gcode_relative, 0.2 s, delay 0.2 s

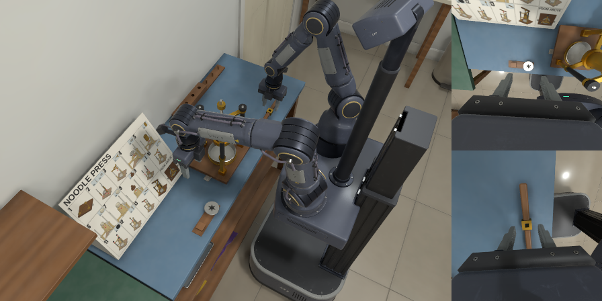R 360 -231 848, 0 0 -100, -100 1 0, 47. L 397 323 1070, 0 0 -100, 0 -100 0, 60. Base. Camera -28 857 2077, 29 -51 -81, -87 -48 -1

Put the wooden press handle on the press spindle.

T1 G91 G1 X0.2 Y0.0 Z-14.1
